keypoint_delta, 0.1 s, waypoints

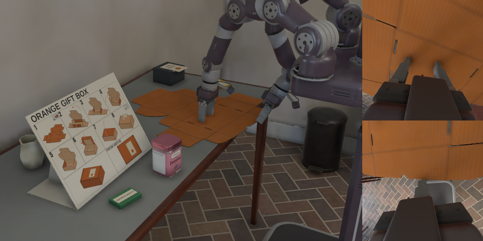R 320 782 1669, -46 89 -1, 44 24 87, 0. L 103 783 1714, -8 100 4, 48 0 87, 63. Base. Camera 1579, 0 43 90, 100 0 0

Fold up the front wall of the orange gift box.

R500500501500500500500500500 L506512503501499503499499494 B500499500
